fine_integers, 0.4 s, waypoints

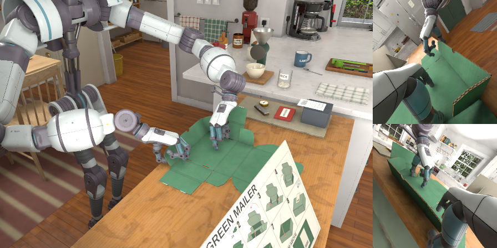R 655 -185 18, 25 9 -96, 90 35 27, 36, tips 23 19 141, 23 97 143, 8 54 93. L 765 16 23, 17 -2 -98, 6 100 -1, 52, tips 20 -8 153, 20 -106 155, 9 -54 93. Base. Camera 1132 -931 725, -42 74 -52, 88 48 -2
65532,-18455,1771,16714,24469,3236,3578,2299,1949,14099,2272,9719,14275,840,5415,9306,76522,1613,2258,905,29639,-168,5165,2002,-833,15266,2034,-10633,15463,856,-5444,9308,0,0,0

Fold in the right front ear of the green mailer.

65999,-18445,1446,16679,24464,3191,3647,2269,1900,14114,2258,9722,14269,842,5414,9337,76600,1724,962,955,29699,-99,5108,2247,-1005,15332,2280,-10838,15506,881,-5446,9329,2,-5,-6
